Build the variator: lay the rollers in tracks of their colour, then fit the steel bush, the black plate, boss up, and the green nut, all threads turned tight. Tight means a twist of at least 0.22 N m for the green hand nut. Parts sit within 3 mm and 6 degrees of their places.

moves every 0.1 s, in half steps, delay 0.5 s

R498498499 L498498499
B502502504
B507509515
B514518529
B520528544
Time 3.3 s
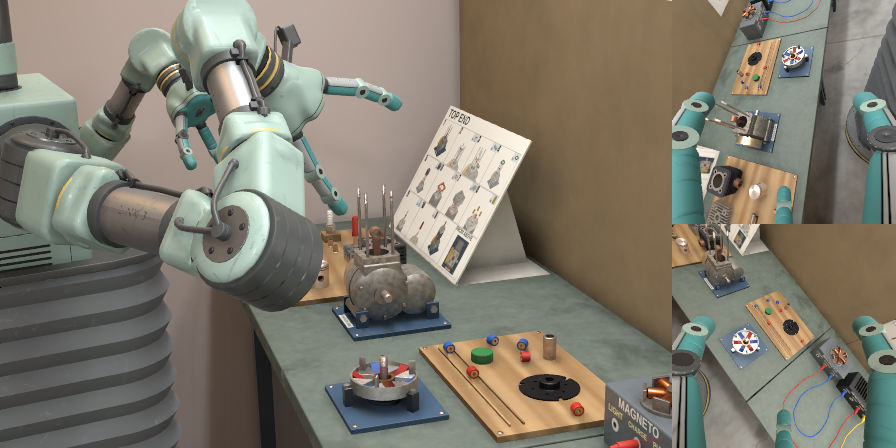C516 R499568561554565553569502427142t500418647i571541647m429541647e479573476 L453592674555566449432500427142t500582647i571459647m429459647e379606724

B525536556
B530543567
B533547573
B533549577
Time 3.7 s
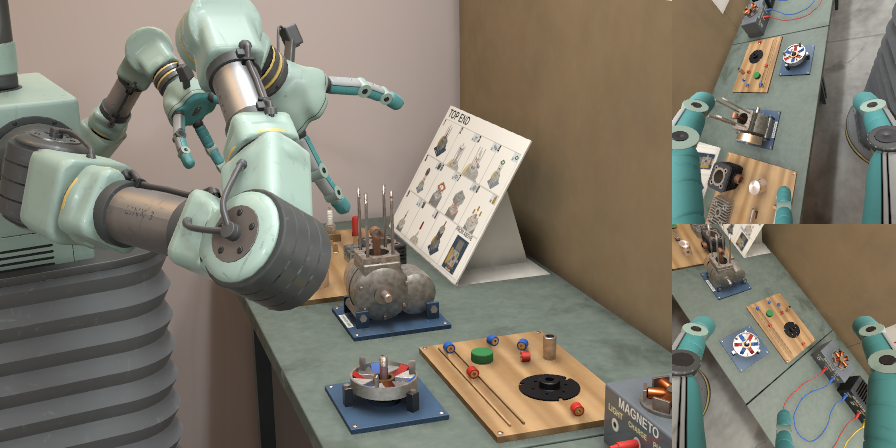C516 R500568564553565555571502429142t500418647i571541647m429541647e481573479 L452592677556566451434500425142t500582647i571459647m429459647e377606725

B533549577
B532547574
B529543567
B525537558
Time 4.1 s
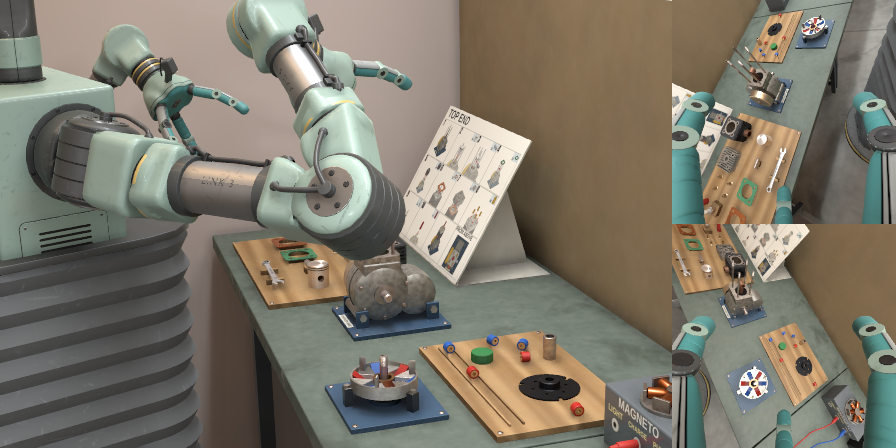C516 R506568605543565562582502442142t500418647i571541647m429541647e500573512 L439593708564566460447499415142t500582647i571459647m429459647e359606739

B521529547
B515520533
B508511517
hold
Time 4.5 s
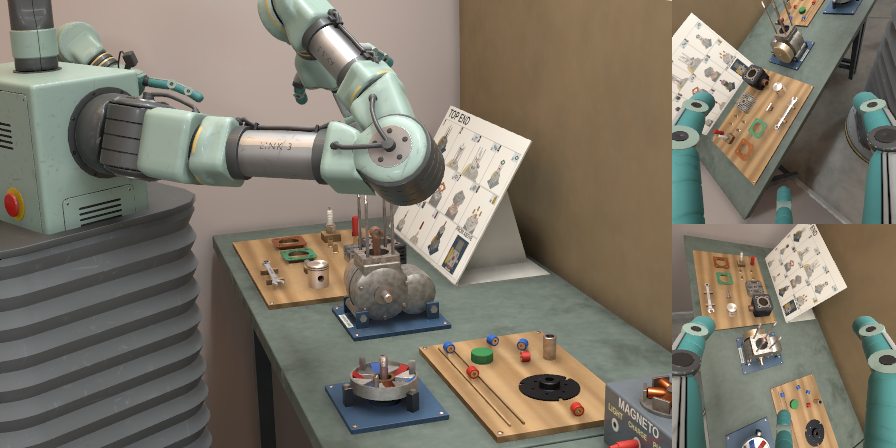C516 R502568654529565570592502461142t500418647i571541647m429541647e516573562 L415592740571566475467499406142t500582647i571459647m429459647e330606754

hold
hold
hold
hold
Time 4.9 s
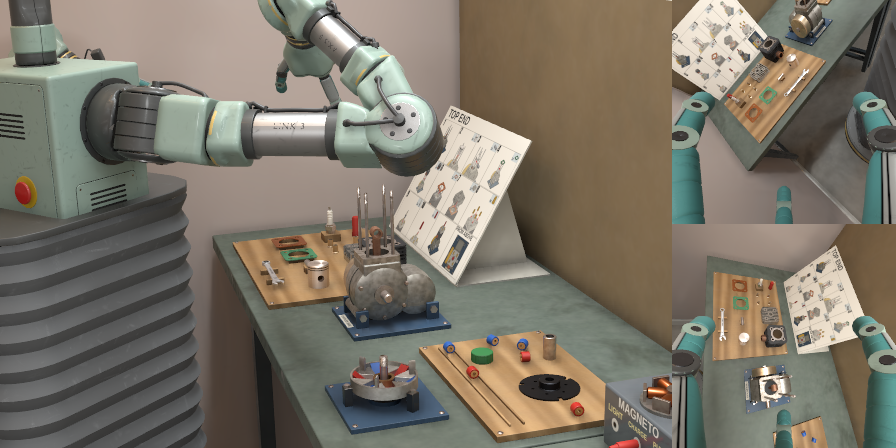C516 R495568682520566573596501472142t500418647i571541647m429541647e521573596 L398593757574566483478499402142t500582647i571459647m429459647e310606760

hold
hold
hold
hold
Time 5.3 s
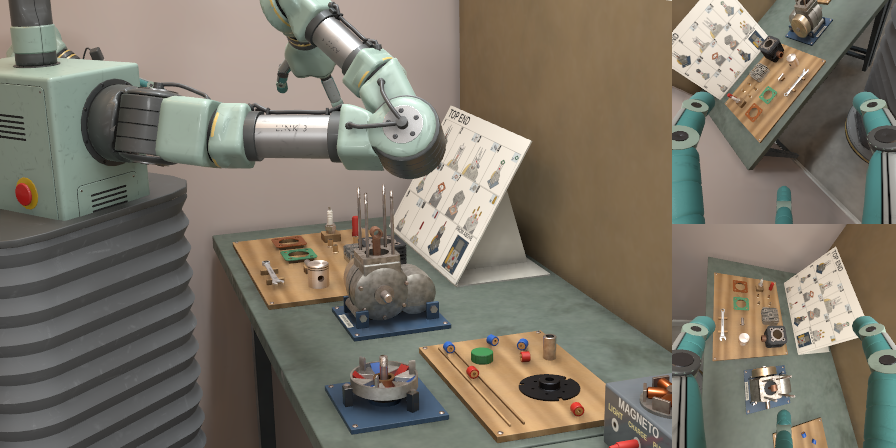C516 R496568680520565573596502472142t500418647i571541647m429541647e521573598 L399592755573566484479500402142t500582647i571459647m429459647e309606761

hold
hold
L498498501
hold
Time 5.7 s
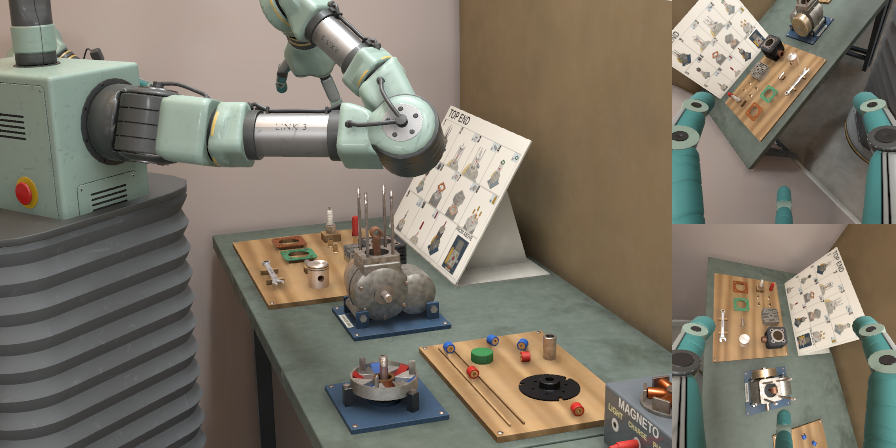C516 R496568682520565573596502472142t500418647i571541647m429541647e521573598 L398592756573566484479499402142t500582647i571459647m429459647e309606761

R499498496t500505500i496498500m504498500
R502500493498502501500t500512500i490494500m510494500
R507502490496504501500i490494500m510494500
R512506484495506504500t500510499i491495499m509495499
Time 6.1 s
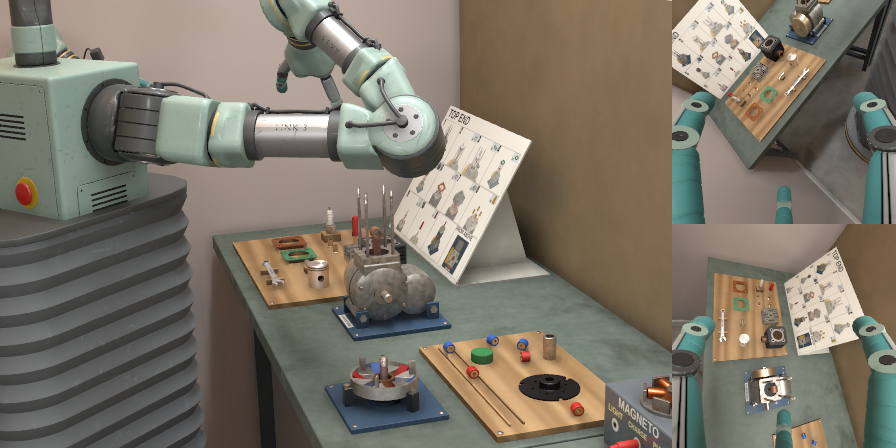C516 R496568681520565573596502472142t500418647i571541647m429541647e521573598 L398592756573566484479499402142t500582647i571459647m429459647e309606761

R517510481493506504500t500507500i491495500m509495500
R522516475490508507500t500506500i490495500m510495500
R527522472487510506500t500505500i490494500m510494500
R530528467487512506500t500506500i490494500m510494500
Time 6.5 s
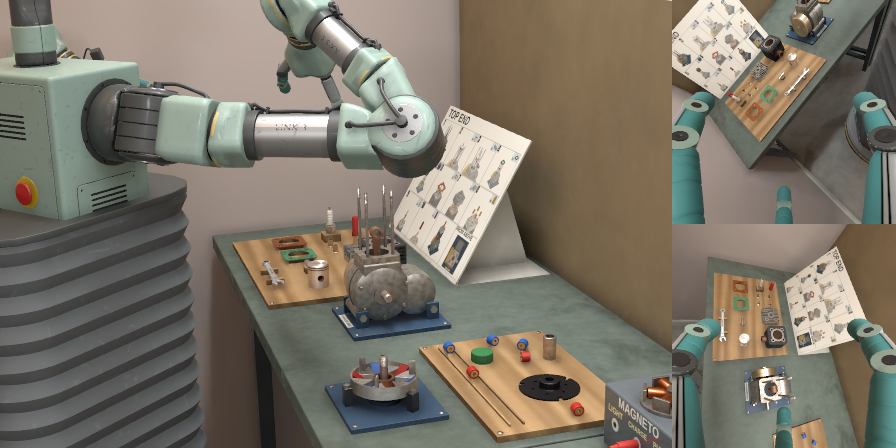C516 R496568681520566573596502472132t500426647i564537647m436537647e521573598 L398592756573566484479499402142t500582647i571459647m429459647e309606761

R533534464485512506500t500507500i490494500m510494500
R537542461485514506500t500508500i490494500m510494500
R539548456483514507500t500508500i490494500m510494500
R543554453481514507500t500508500i490494500m510494500
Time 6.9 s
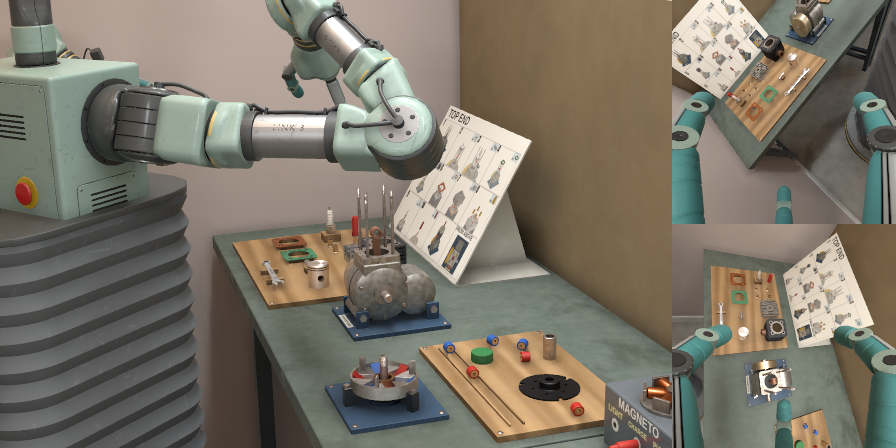C516 R499570678521569569595503469109t500435647i553531647m447531647e520573594 L398592756573566484479499402142t500582647i571459647m429459647e309606761

R542556451481516505500t500509500i490494500m510494500
R542560449481516505500t500509500i489494500m511494500
R542562449481516505500t500512500i489494500m511494500
R542564449483516505500t500512500i489494500m511494500
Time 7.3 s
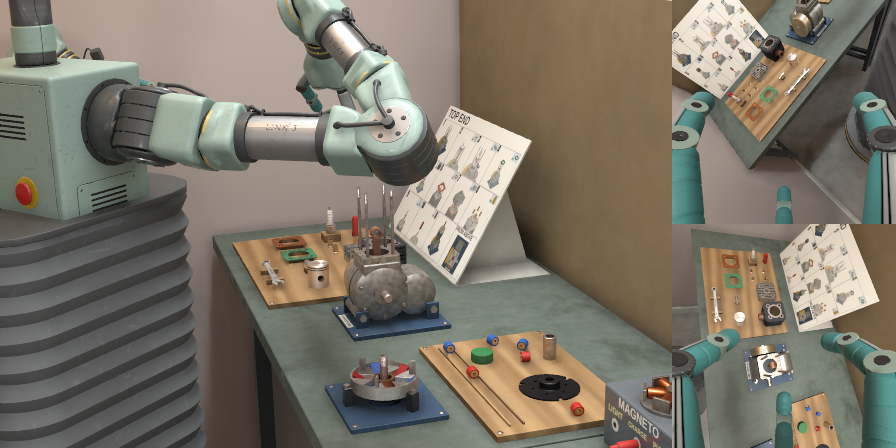C516 R504576673523575562592504462086t500444647i542524647m458524647e517572586 L398592756573566484479499402142t500582647i571459647m429459647e309606761

R540564451483516505500t500512500i489494500m511494500
R538566452482516503500t500512500i495497500m505497500
R536568452482514503500t500512500i495497500m505497500
R536568452484514502500t500512500
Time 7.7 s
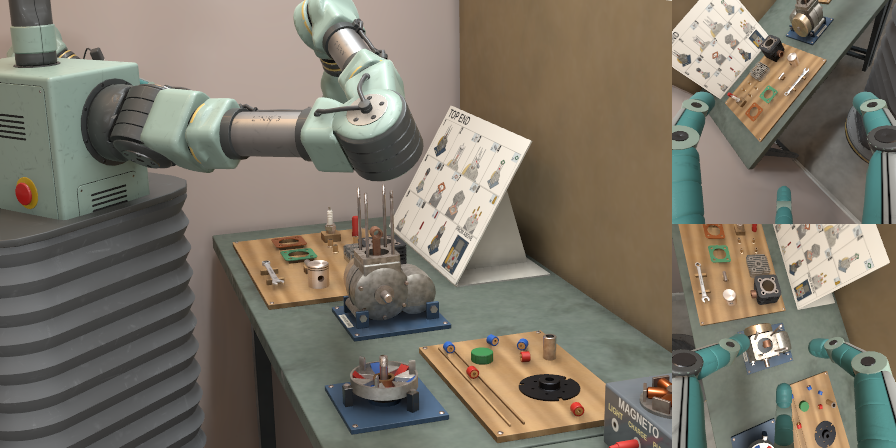C516 R511586665525582552589502454061t500454647i530517647m470517647e511567573 L398592756573566484479499402142t500582647i571459647m429459647e309606761

R536570452484514502500t500508497i487492494m513492494
R533570455486514502500t500503500i499499500m501499500
R531572456485514500500t500502500 L497498497
R532572458485514500500
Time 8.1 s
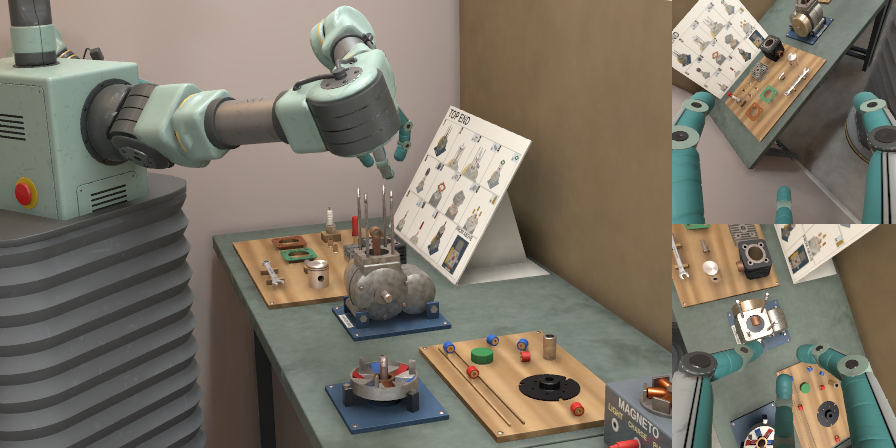C516 R518596658526587542585500447035t500469647i520512647m480512647e504558564 L398592756573566484479500402142t500582647i571459647m429459647e309606761

R530574458485514500500i503502501m497502501
R530576458486512502500
R528578459487512499500
R527578461487512499500
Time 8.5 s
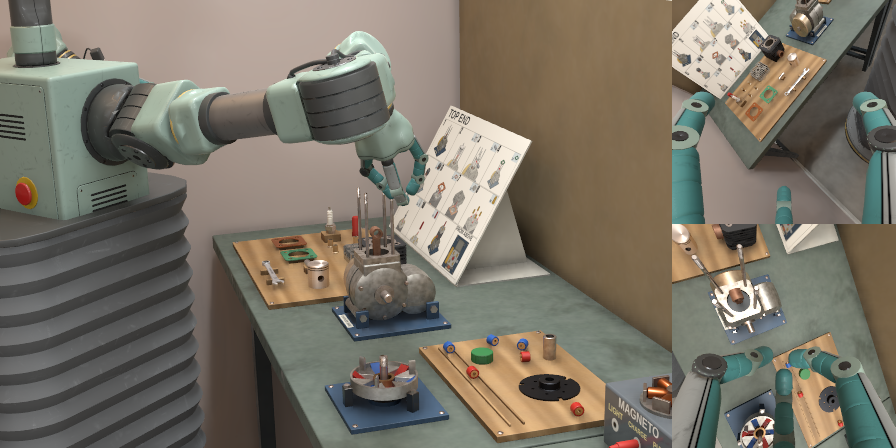C516 R524607651528590533581497441019t500478646i513508645m487508645e501554561 L398592756573566484479499402142t500582647i571459647m429459647e309606761

R523578464487514499500
R522576467489512499500
R520574467490512501500
R517568470492510500500
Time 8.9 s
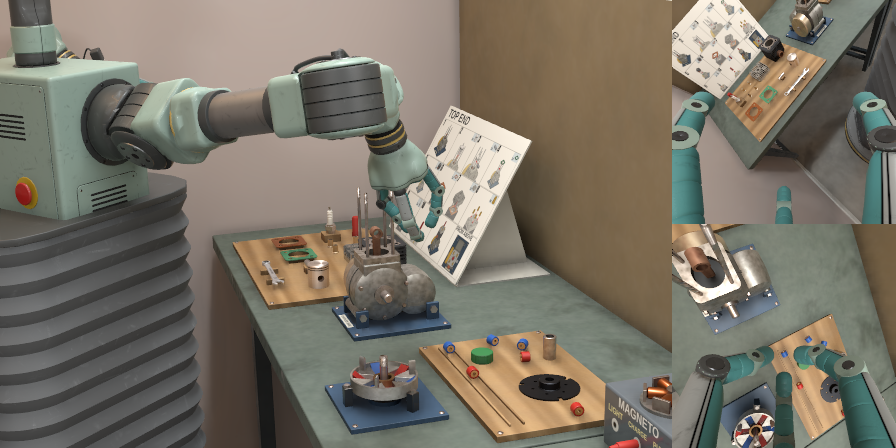C516 R529619644529593524576492436024t500480646i517510647m483510647e500553561 L398592756573566484479500402142t500582647i571459647m429459647e309606761

R514562475494510500500
R511556478494508500500
R510550483495506497500
R506542486496506499500
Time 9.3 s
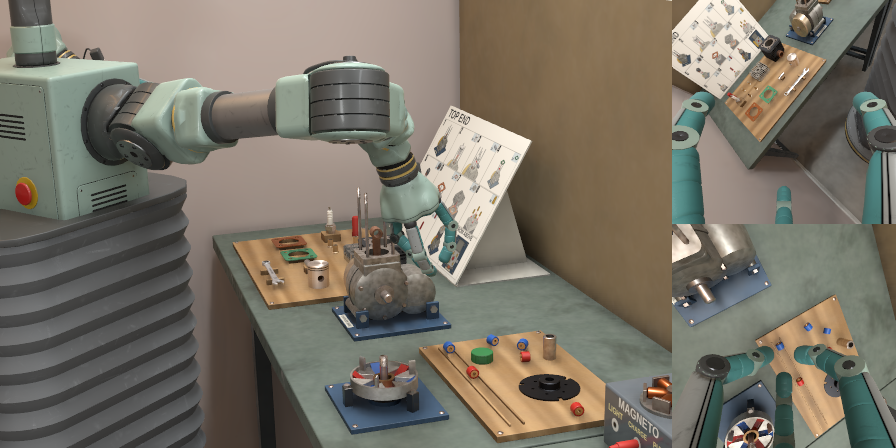C516 R533632639531594516572488431025t500480646i518510647m482510647e502555563 L398592756573566484479500402142t500582647i571459647m429459647e309606761

R503536489496504499500
R502526491
R500520494
hold
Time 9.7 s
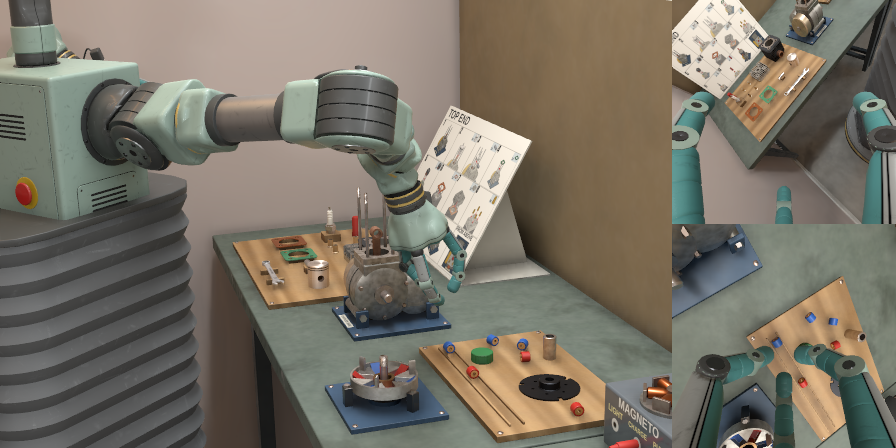C516 R535642635531594511568486428025t500480646i518510647m482510647e504558565 L398592756573566484479500402142t500582647i571459647m429459647e309606761

R498504499
hold
hold
hold
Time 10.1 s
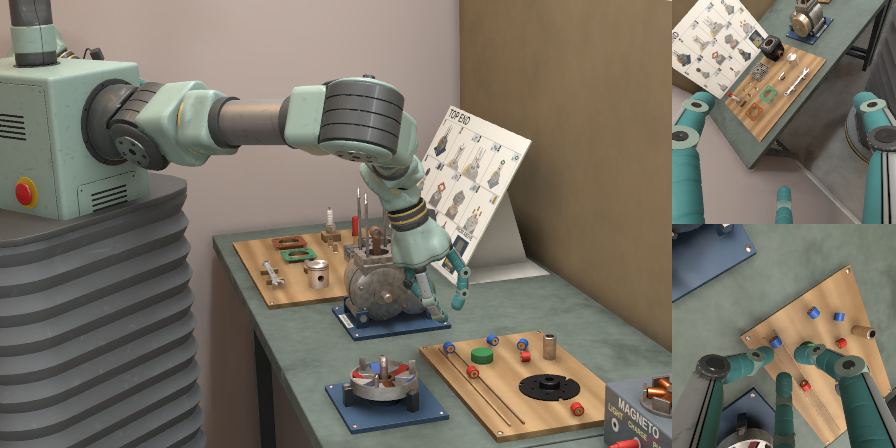C516 R536648633532595508567484427025t500480646i518510647m482510647e506561566 L398592756573566484479499402142t500582647i571459647m429459647e309606761

hold
R498496499
R496494499
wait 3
R499500498
R504516501
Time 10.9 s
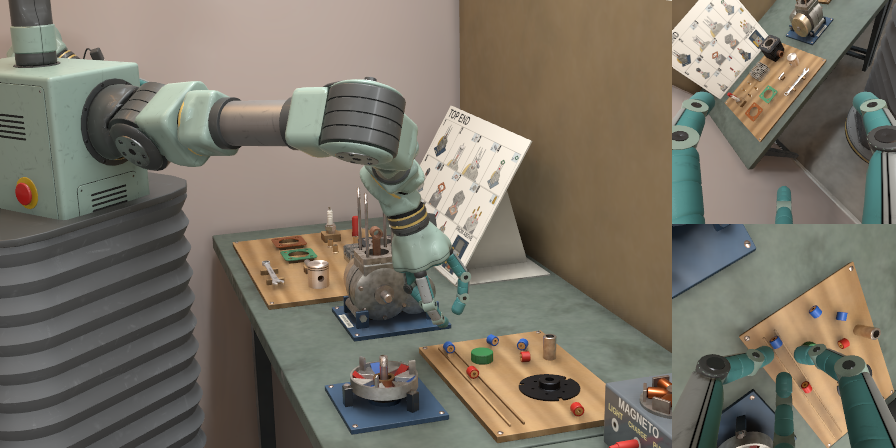C516 R536649633532595508567484427025t500480646i518510647m482510647e506562566 L398592756573566484479500402142t500582647i571459647m429459647e309606761

R509534504
R514552506500498500500
R517560508
R514556506
R511544503
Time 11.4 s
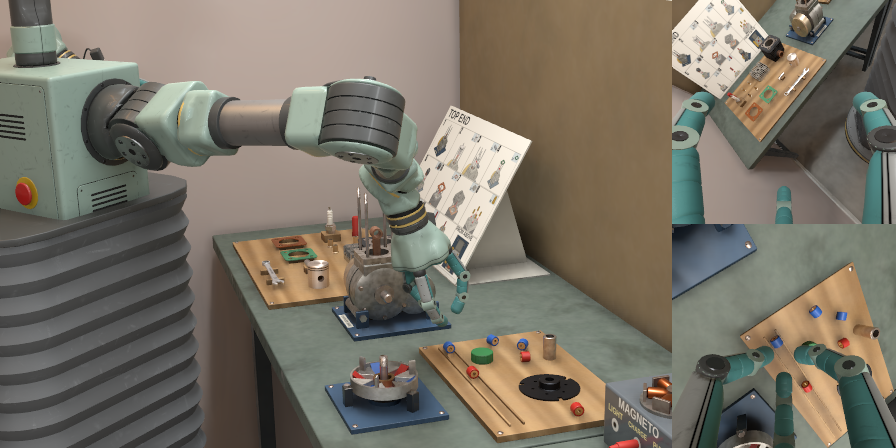C516 R536649633532595508567484427025t500480646i518510647m482510647e506561566 L398592756573566484479500402142t500582647i571459647m429459647e309606761

R507524502
hold
R500502500
hold
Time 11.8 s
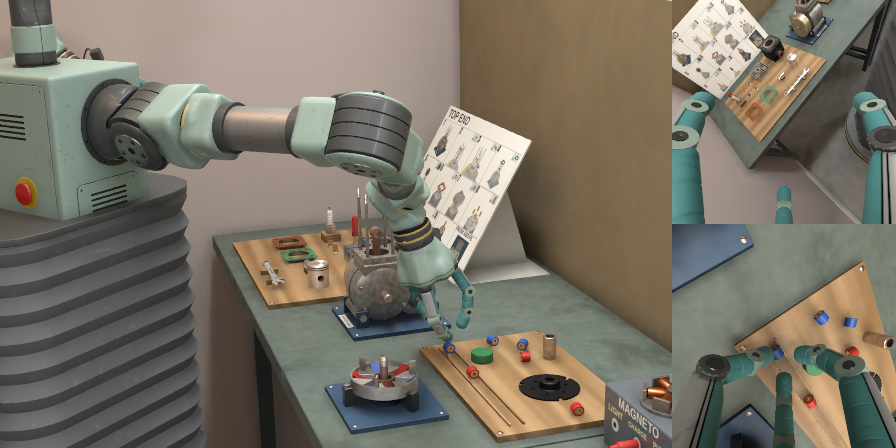C516 R539657634531595508567484428025t500480646i518510647m482510647e508566568 L398592756573566484479499402142t500582647i571459647m429459647e309606761

hold
hold
Rt500504500i496498500m504498500
Ri495497500m505497500
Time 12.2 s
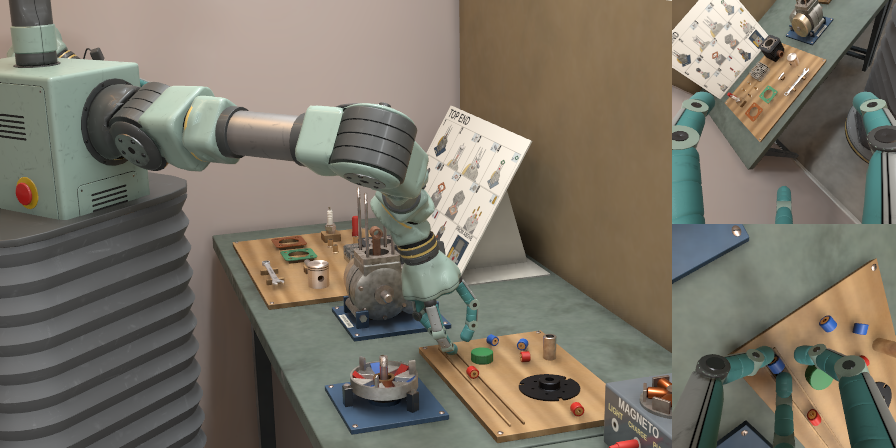C516 R540661635531595508567484428025t500480646i518510647m482510647e509570570 L398592756573566484479500402142t500582647i571459647m429459647e309606761

Rt500505500
Rt500501500i498498499m502498499
Rt500503499i495497498m505497498
Rt500503499
R498494499
R497478497t500504499i498499499
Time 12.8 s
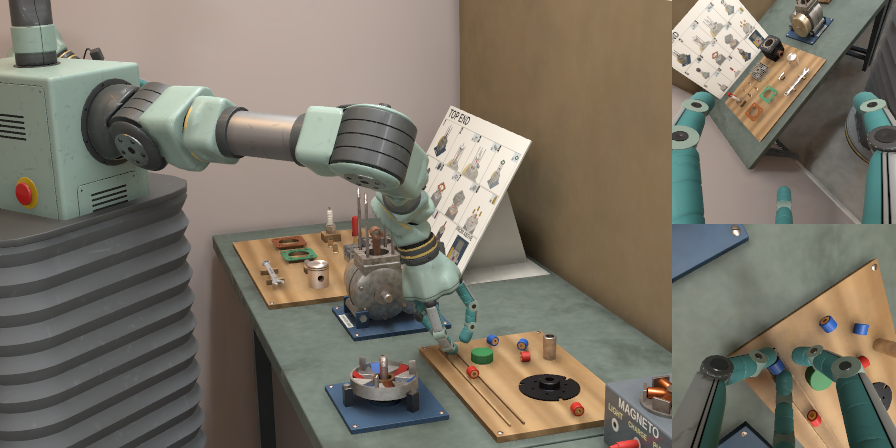C516 R540661635531595508567484428018t500483646i515508647m486508647e509570570 L398592756573566484479499402142t500582647i571459647m429459647e309606761

R496458493500504500500
R491428482500510500500m502496498
R481406468501518502500
R469400440501526504500e456418454
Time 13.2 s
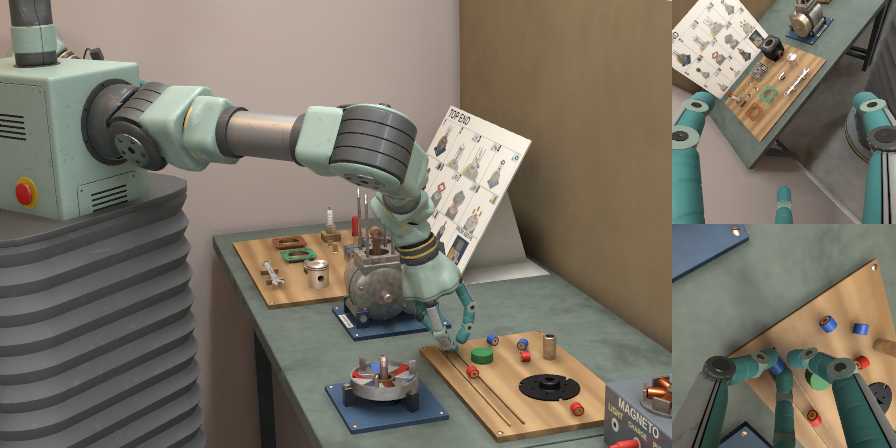C516 R540661635531595508567484428011t500484646i510506645m488508646e509570570 L398592756573566484479500402142t500582647i571459647m429459647e309606761

R456410417501532504500
R446436395501538504500
R438462382499540504500
R434484375499540504500
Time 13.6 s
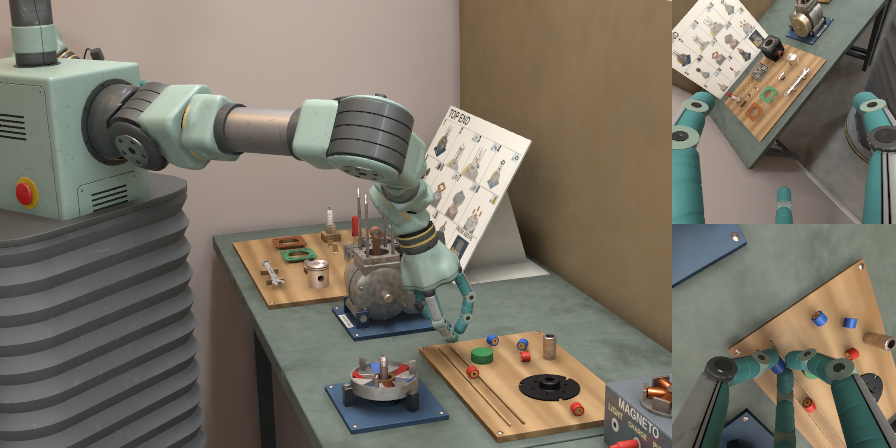C516 R540655633532595507565484426010t500485646i509505645m488508646e508567569 L398592756573566484479499402142t500582647i571459647m429459647e309606761

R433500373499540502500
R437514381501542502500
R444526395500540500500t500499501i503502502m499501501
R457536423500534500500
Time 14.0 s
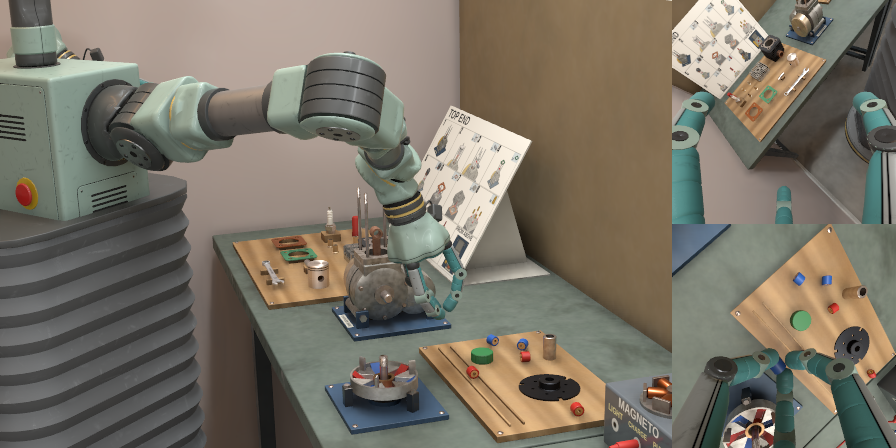C516 R533642621531595502552485416010t500485647i509505645m488508646e500553561 L398592756573566484479500402142t500582647i571459647m429459647e309606761

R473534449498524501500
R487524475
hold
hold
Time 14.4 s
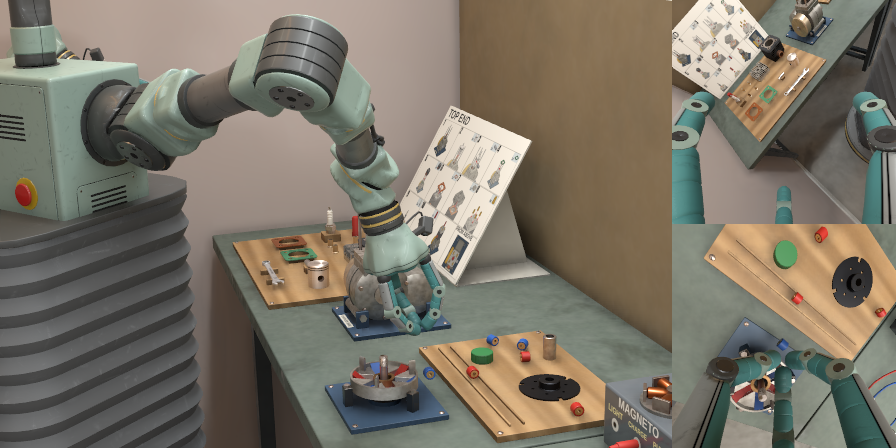C516 R523643602529596496533486407006t500488645i509505645m490504645e489541554 L398592756573566484479499402142t500582647i571459647m429459647e309606761

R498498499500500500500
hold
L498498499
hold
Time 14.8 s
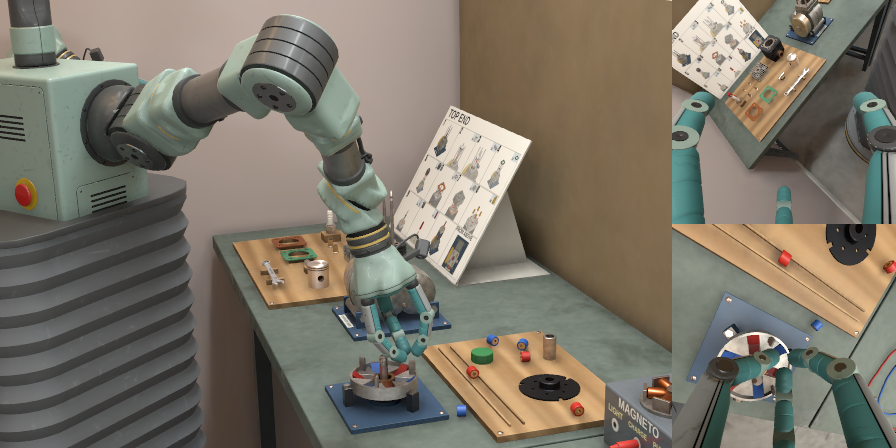C516 R519648593528596492521485403011t500486647i512507647m488507646e485541552 L398592756573566484479499402142t500582647i571459647m429459647e309606761

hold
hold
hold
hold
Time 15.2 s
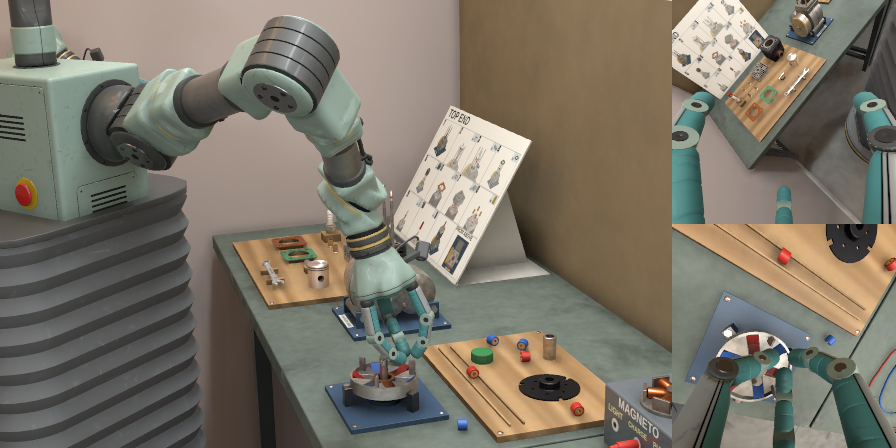C516 R519648593528596491521485403011t500486647i512507647m488507646e486542552 L398592756573566484479500402142t500582647i571459647m429459647e309606761

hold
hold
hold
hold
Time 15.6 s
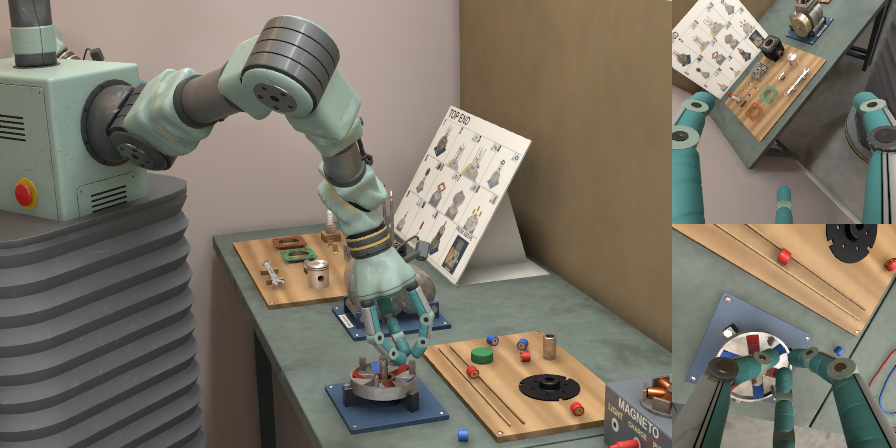C516 R519648593528596491521485403011t500486647i512507647m488507646e486542552 L398592756573566484479499402142t500582647i571459647m429459647e309606761

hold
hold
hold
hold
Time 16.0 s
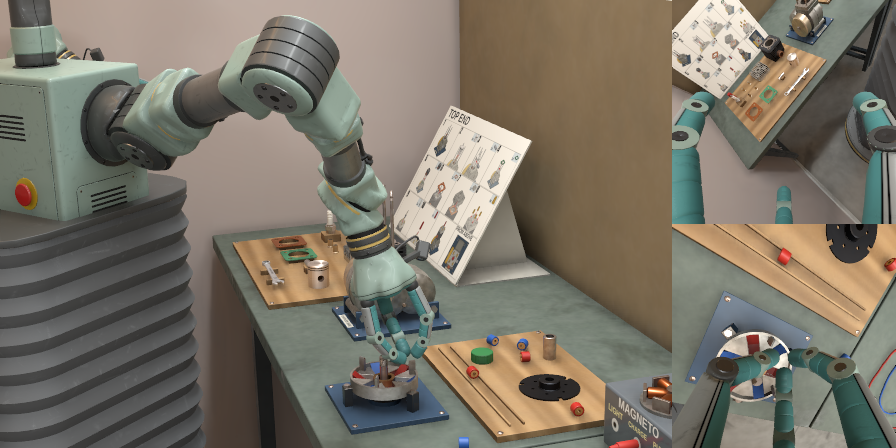C516 R519648593528596491521485403011t500486647i512507647m488507646e486542552 L398592756573566484479500402142t500582647i571459647m429459647e309606761

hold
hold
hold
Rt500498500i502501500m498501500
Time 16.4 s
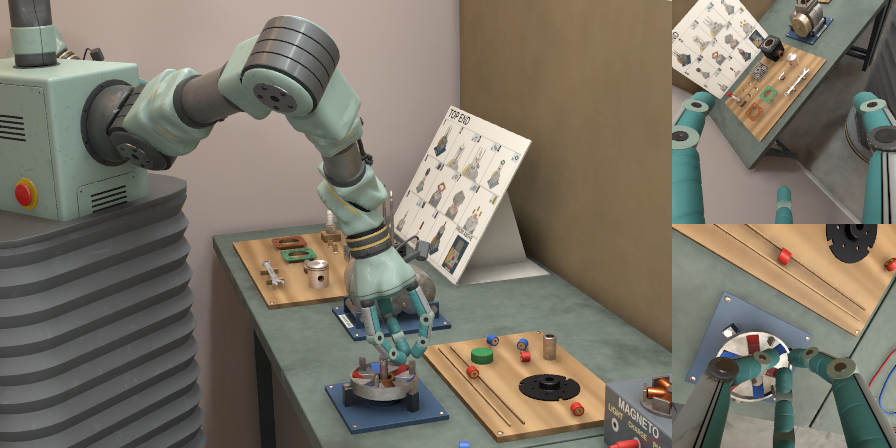C516 R519648593528596491521485403011t500486647i512507647m488507646e486542552 L398592756573566484479500402142t500582647i571459647m429459647e309606761

Rt500494500i506504500m494504500
Rt500494500
hold
Ri502501500
hold
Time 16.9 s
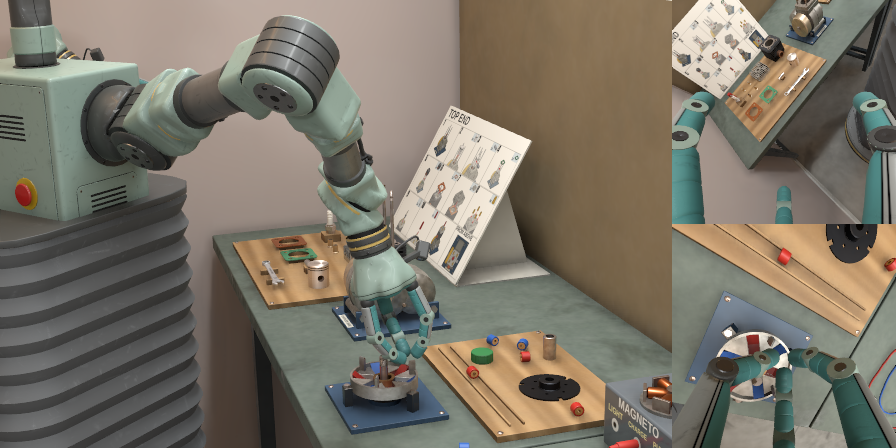C516 R519648593528596491521485403011t500486647i512507647m488507646e486542552 L398592756573566484479499402142t500582647i571459647m429459647e309606761

hold
R500492494500510500500
R505484488499524502500
R513476473495546505500
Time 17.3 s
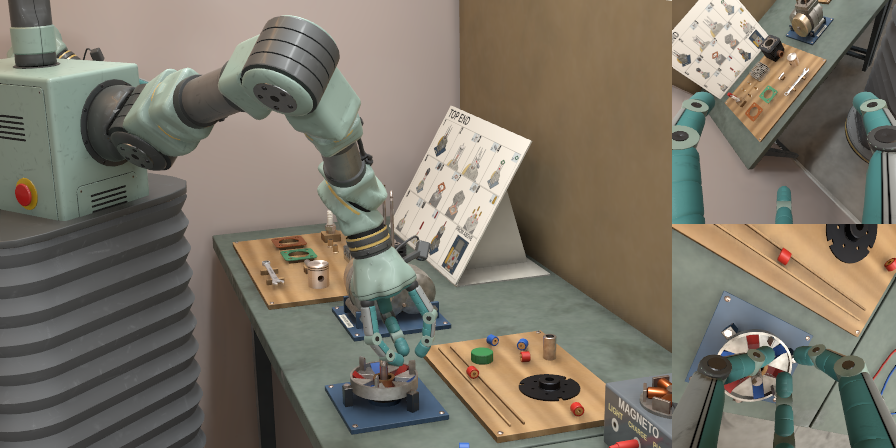C516 R519648593528596491521485403024t500480647i517510647m483510646e486542552 L398592756573566484479499402142t500582647i571459647m429459647e309606761

R524474458493566506500
R533478441491582505500
R540484427488590501500
R545490417483594499500
R548496412480596495500
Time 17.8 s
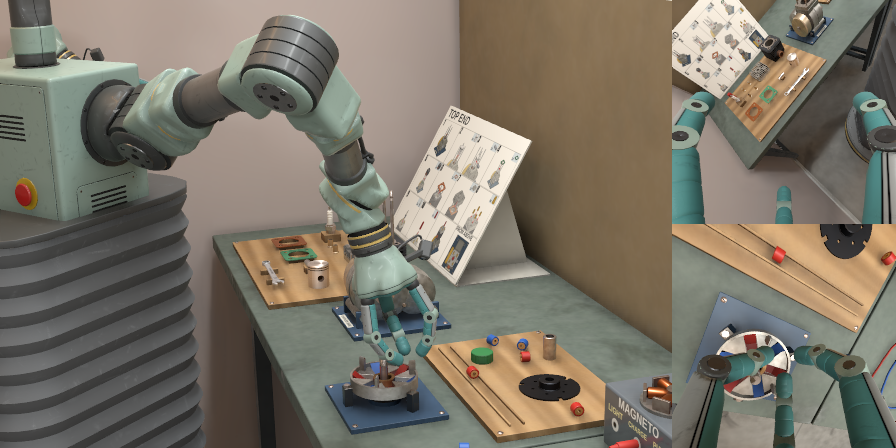C516 R520647592527596489514485402025t500480647i517510647m482511646e485541552 L398592756573566484479500402142t500582647i571459647m429459647e309606761

R548506412476596490500
R546516412473594487500e541544520
R540532422472588483500
R534546436472582481500
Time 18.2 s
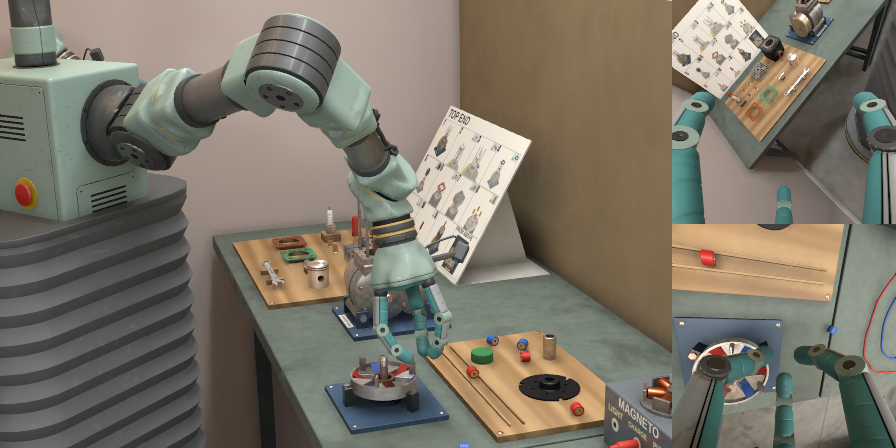C516 R525644583517595475474480406025t500480647i517510647m482511646e486541552 L398592756573566484479499402142t500582647i571459647m429459647e309606761

R523552456476564482500
R513550471482544486500
R504536484
R500520494
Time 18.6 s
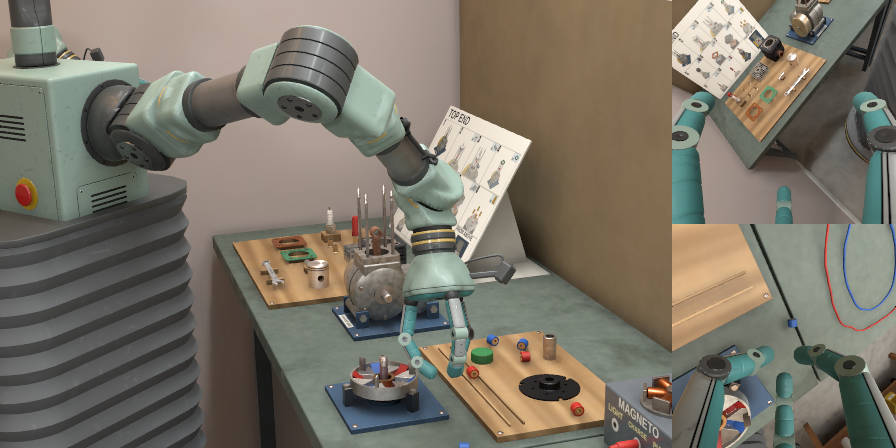C516 R532645569504591458430472434025t500480647i517510647m482511646e491545555 L398592756573566484479500402142t500582647i571459647m429459647e309606761

hold
hold
hold
hold
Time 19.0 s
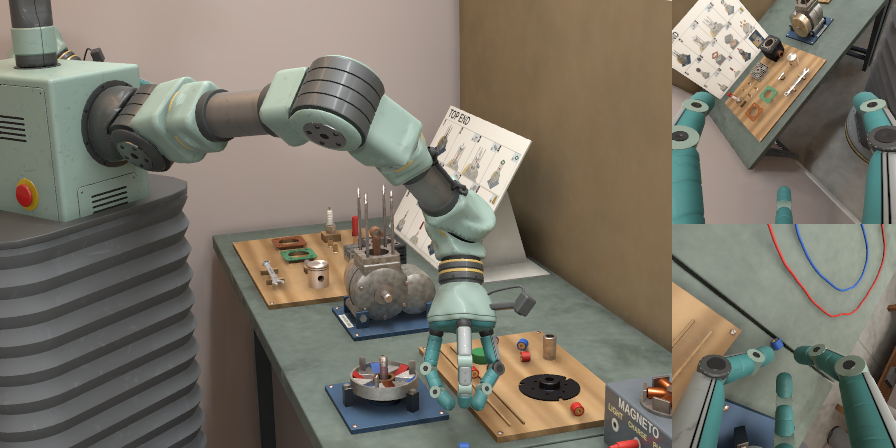C516 R536653562495585448411473464025t500480647i517510647m482511646e498554559 L399592756573566484479499402142t500582647i571459647m429459647e309606761

R495510491500498500500
R493524483500494500500
R492536473
R492540471500494500500
R495536474
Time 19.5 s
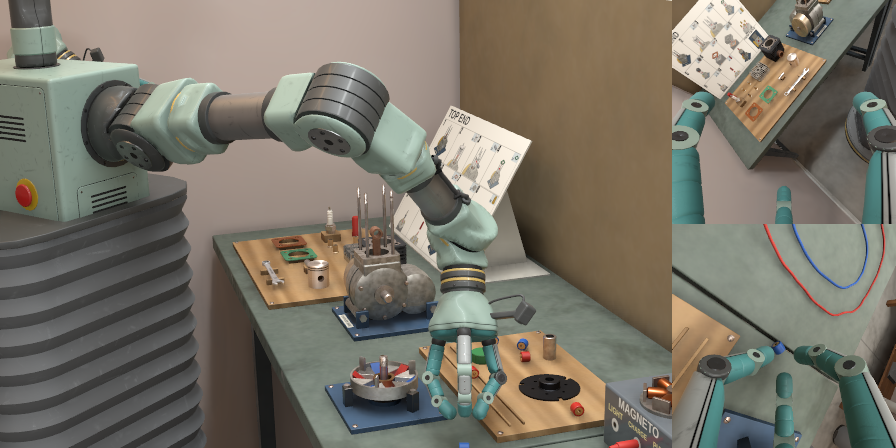C516 R536655561494584447409473467025t500480647i517510647m482511646e500556560 L398592756573566484479500402142t500582647i571459647m429459647e309606761

R494530479
hold
R496508493
hold
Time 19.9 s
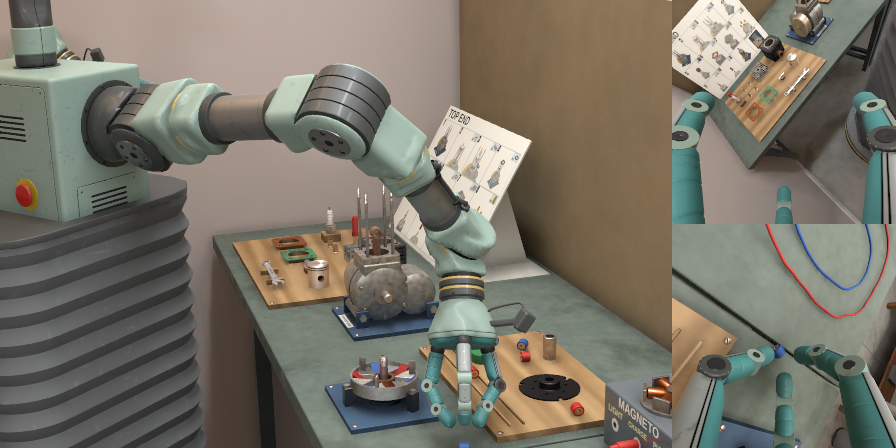C516 R536658559495584447410473465025t500480647i517510647m482511646e500557560 L398592756573566484479500402142t500582647i571459647m429459647e309606761

hold
hold
Rt500505500i497498500m503498500
Rt500506500i496497500
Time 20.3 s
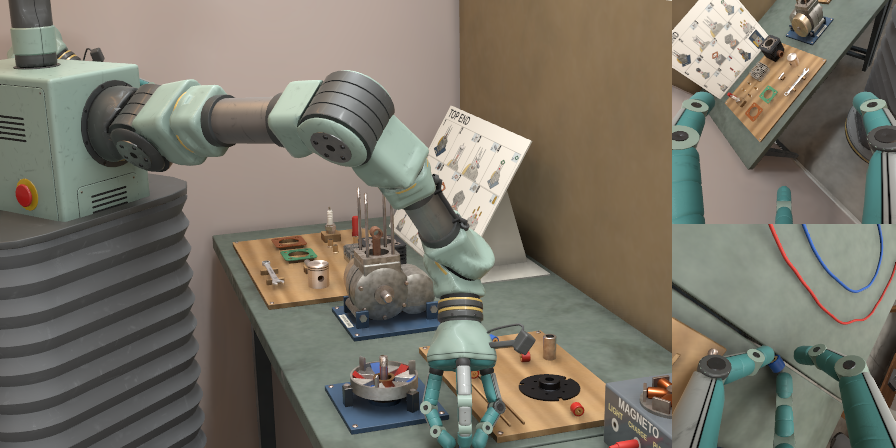C516 R535663556496584446411473464025t500480647i517510647m482511646e501559561 L399592756573566484479500402142t500582647i571459647m429459647e309606761

Rm504498500
Ri496498500m504498500
Rt500504498i496498498m503498498
Ri496498498m504497498
R498494499t500505498
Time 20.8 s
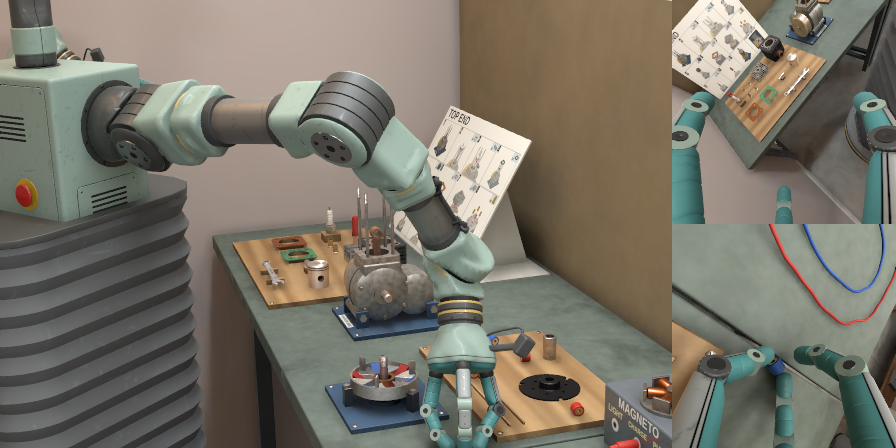C516 R535664556496584447411473464024t500480647i517510647m483510646e501559561 L399592756573566484479500402142t500582647i571459647m429459647e309606761

R498478501i498499499
R495456504501504498500t500503499
R489424511505512496500m503496499
R477400523509522493500e458442470
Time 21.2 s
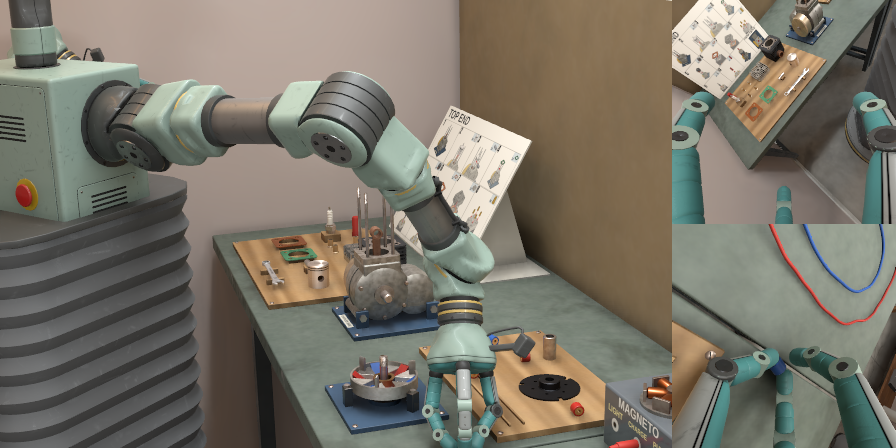C516 R535664556496584446411473464014t500485647i513507646m486509646e501559561 L399592756573566484479500402142t500582647i571459647m429459647e309606761

R462390542514532490500e449438467
R445398561518540489500e447446465
R427424581520548488500e454464469
R414452595520554490500
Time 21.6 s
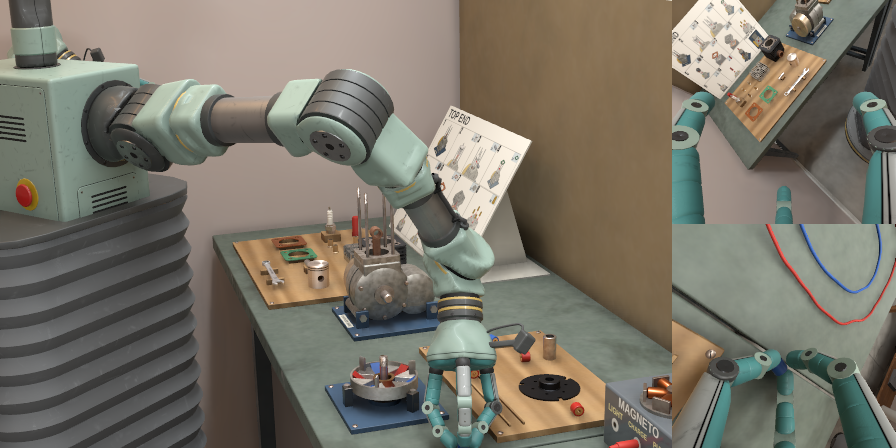C516 R535662556496584446411473464011t500487646i510506645m487509646e500558560 L399592756573566484479500402142t500582647i571459647m429459647e309606761

R408478603521558492500
R407494605521558494500
R414512599520558497500
R424526586518556497500
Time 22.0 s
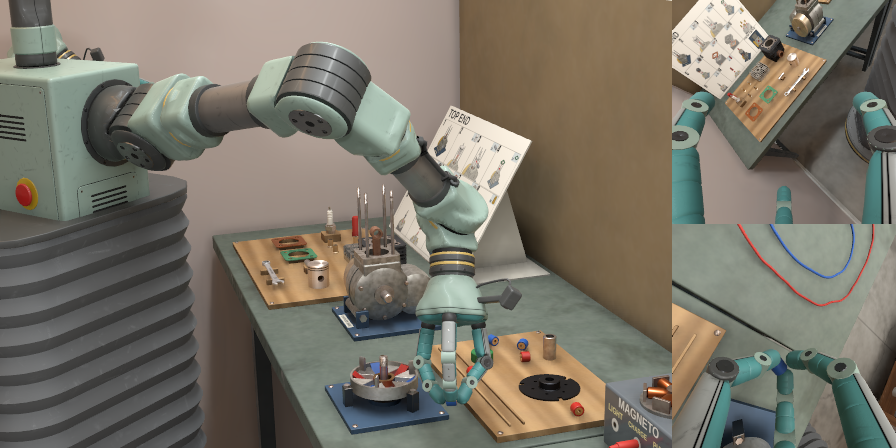C516 R531647561493588453405479476011t500487646i510506645m487509646e493549556 L398592756573566484479500402142t500582647i571459647m429459647e309606761

R445536563514548498500
R463538539510534499500
R481528520506520500500
hold
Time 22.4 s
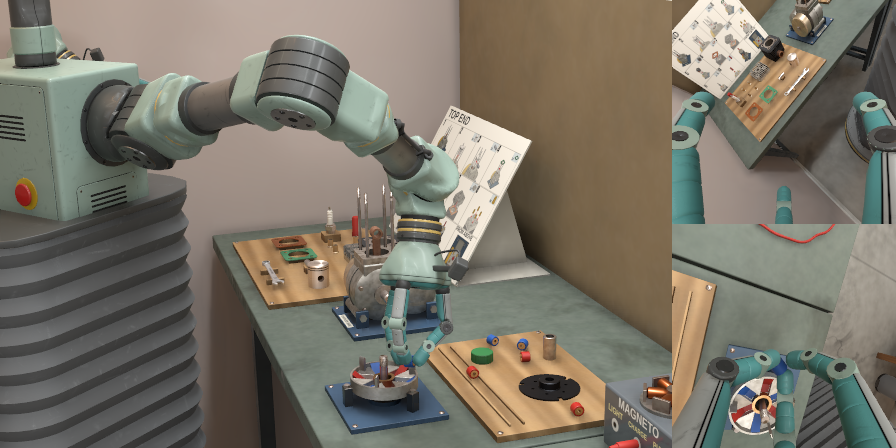C516 R517642577486593466401486502011t500487646i510506645m487509646e489547552 L398592756573566484479500402142t500582647i571459647m429459647e309606761

hold
hold
hold
R498506499
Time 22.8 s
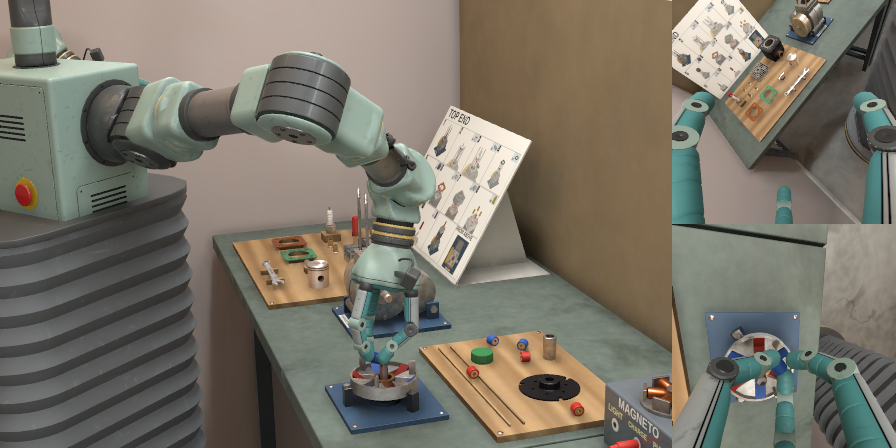C516 R507646588480595478405486527011t500487646i510506645m487509646e489552551 L398592756573566484479499402142t500582647i571459647m429459647e309606761

R495516497
R495526497
R498528499
R498524499m503495497e509518504
R498520499
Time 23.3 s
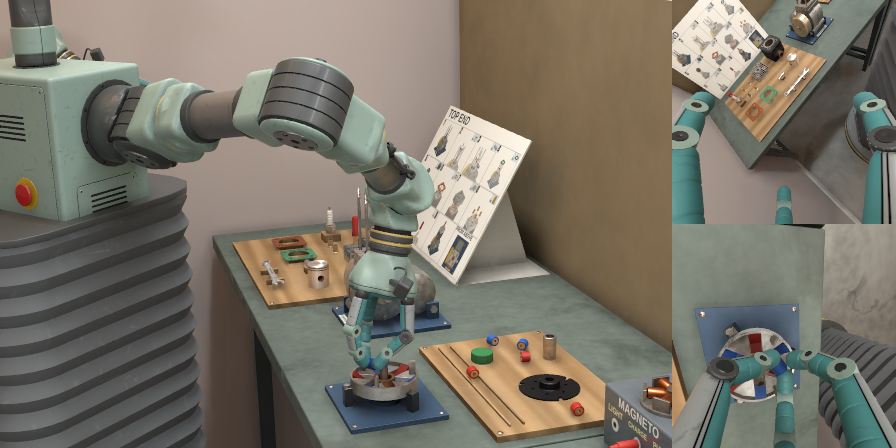C516 R506649590479596480406485531011t500487646i510506645m487509646e490553551 L398592756573566484479499402142t500582647i571459647m429459647e309606761

hold
hold
hold
hold
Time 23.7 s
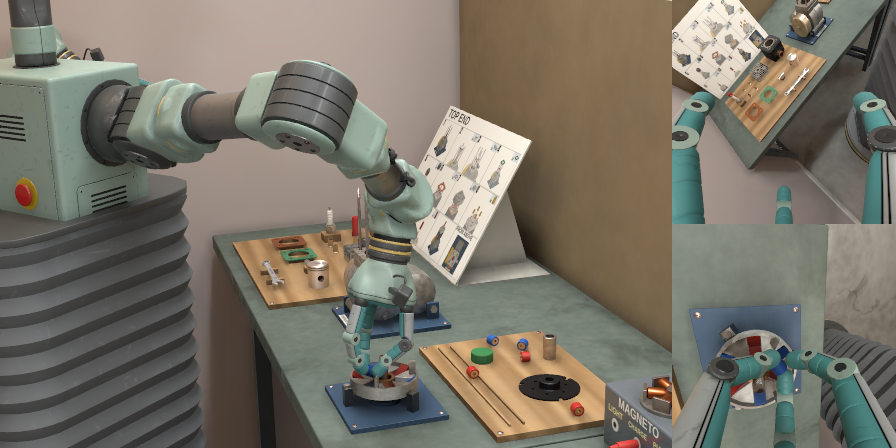C516 R506652590479596480406485531011t500487646i510506645m487509646e491554552 L398592756573566484479500402142t500582647i571459647m429459647e309606761

R498500501499500502500t500502499m502497499
Rt500501500m501499500
R498500501497500503500t500499500i501500500m499500500
R498498501t500497500i502501500m498501500
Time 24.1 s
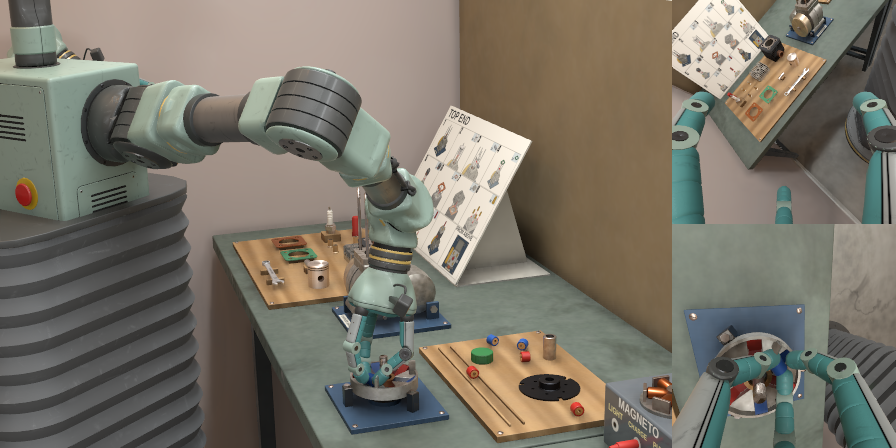C516 R506655590479596480406486531010t500487646i510506645m487508646e491556552 L398592756573566484479500402142t500582647i571459647m429459647e309606761

R498486499
R499470498502500499500
R499440498503500497500t500498500i501501500
R503422497502506493500t500498500i503502501m500499500
R519428495502526479500
